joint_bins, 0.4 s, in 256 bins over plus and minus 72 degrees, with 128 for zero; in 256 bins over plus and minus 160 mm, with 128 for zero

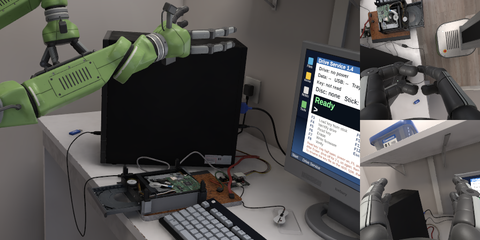R joints -6 -32 47 94 59 -10 50, 604 -108 1176, 94 23 24, 28 -94 -20, 126, tips 18 -74 147, 18 74 147, -18 74 147, -18 -74 147. L joints 5 -58 85 93 137 150 111, 359 146 1009, 12 -29 -95, -97 18 -17, 0, tips 0 0 146, 18 -12 108, -18 -11 108, -18 11 108. Torso joints 762. Camera -30 -1055 1304, 50 81 -30, 86 -50 7

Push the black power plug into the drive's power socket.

126 135 127 127 89 85 182 255 128 128 128 128 128 128 128 128 128 128 128 128 128 128 129 128 128 129 128 0 128 128 128 128 128 128 128 128 128 128 128 128 127
